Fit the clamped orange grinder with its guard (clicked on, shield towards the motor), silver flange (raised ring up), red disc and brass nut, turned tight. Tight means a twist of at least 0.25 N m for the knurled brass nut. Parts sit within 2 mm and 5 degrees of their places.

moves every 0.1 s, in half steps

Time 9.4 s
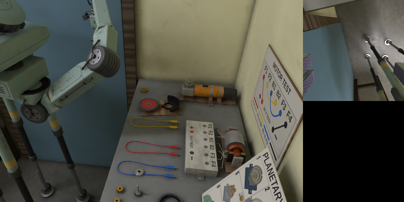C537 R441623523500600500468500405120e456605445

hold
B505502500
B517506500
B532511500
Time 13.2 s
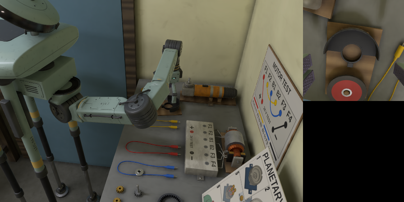C537 R522674493500600500519500402120e490633410

R502532504500520500500
R502540504500518500500
R502540502500512500500
R502542500500508500500
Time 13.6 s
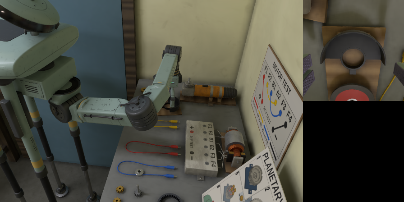C537 R522681493500600500507500400120e491636410

R500540500
R500534500
R500524500
R500512500
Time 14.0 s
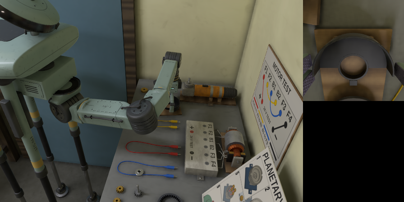C537 R523689493500600500506500400120e492639409

hold
hold
R500500500500500500480
hold
hold
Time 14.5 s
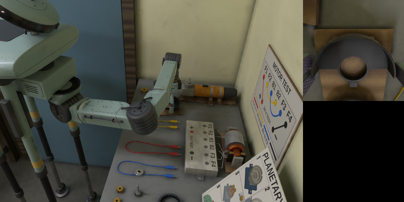C537 R523689493500600500506500400116e492640409

hold
hold
hold
R500496500
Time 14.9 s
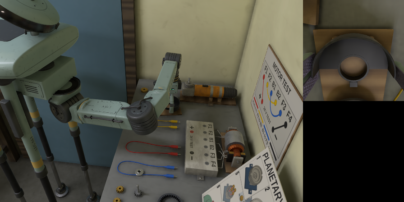C537 R523689493500600500506500400111e492640409

R500476500
R502450502
R511422509500502500500
R522406518500506500500
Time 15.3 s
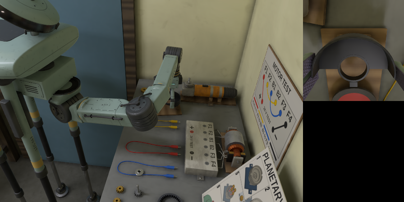C537 R524679494500600500505500400111e491635411

R537406532500512500500
R550414543500516498500
R563432554498516498500
R570446561498514498500
